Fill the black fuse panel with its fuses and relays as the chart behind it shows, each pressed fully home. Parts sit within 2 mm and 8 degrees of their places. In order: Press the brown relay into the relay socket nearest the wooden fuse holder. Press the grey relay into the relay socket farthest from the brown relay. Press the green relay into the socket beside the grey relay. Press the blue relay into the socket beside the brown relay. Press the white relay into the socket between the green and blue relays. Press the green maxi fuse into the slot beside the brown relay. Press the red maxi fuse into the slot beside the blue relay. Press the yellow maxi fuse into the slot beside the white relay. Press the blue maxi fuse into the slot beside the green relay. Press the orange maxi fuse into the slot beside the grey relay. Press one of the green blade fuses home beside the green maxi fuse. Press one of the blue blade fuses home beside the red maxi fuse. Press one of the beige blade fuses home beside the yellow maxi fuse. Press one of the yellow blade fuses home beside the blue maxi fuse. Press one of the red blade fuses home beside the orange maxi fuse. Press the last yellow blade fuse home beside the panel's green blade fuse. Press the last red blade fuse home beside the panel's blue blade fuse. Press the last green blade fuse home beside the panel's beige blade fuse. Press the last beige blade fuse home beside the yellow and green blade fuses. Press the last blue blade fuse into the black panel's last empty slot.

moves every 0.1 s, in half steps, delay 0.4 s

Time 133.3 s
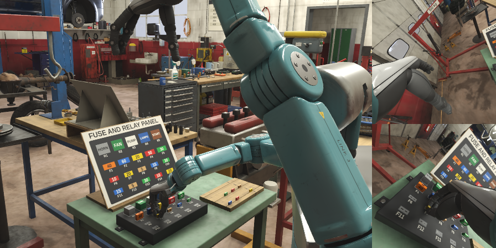C515 R480649515495600505429493570003t515537624i524554625m507555625e566595530 L482512423491600502598510481096t515512623i521394624m504394625e537521379

R580496572t500496500i500505500m500504500
R584498577500496500500m500504500
R586500576
R586500576499498498500
R584500577499498498500
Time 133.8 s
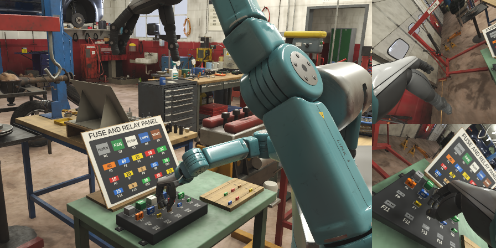C515 R490645525495600505429493570010t515534624i524559625m507559625e581589534 L482512423491600502598510481096t515512623i521394624m504394625e537521379

R584500577e582458482
R586500576500498500500
R586500576500498500500
R586502576
R584500577500498500500
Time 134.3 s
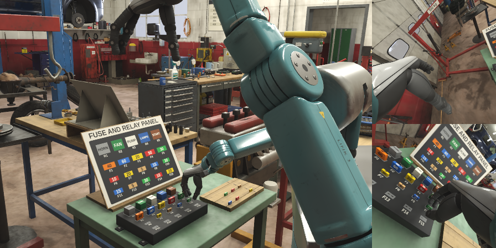C515 R512645544495600505427493568016t515531624i524562625m507563625e605576532 L482512423491600502598510481096t515512623i521394624m504394625e537521379

R584500577
R583502575500498500500e524468482
R579512570500498500500e511476489
R571524564500498500500e500488497
R546534543e491502504
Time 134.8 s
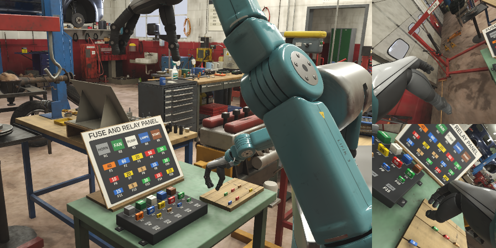C515 R533645562495600505426493566016t515531624i524563625m507563625e618568527 L482512423491600502598510481096t515512623i521394624m504394625e537521379

R521536521
R506526505
hold
hold
hold
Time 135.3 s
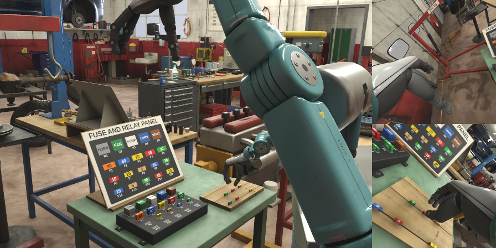C515 R551649579494600505425493565016t515531624i524563625m507563625e620563525 L482512423491600502598510481096t515512623i521394624m504394625e537521379

R498506501
R498512501t500502500i500499500m500497500
R500516500t500504500i500496500m500495500
R500514500500502500500
Rt500504500i500496500m500495500
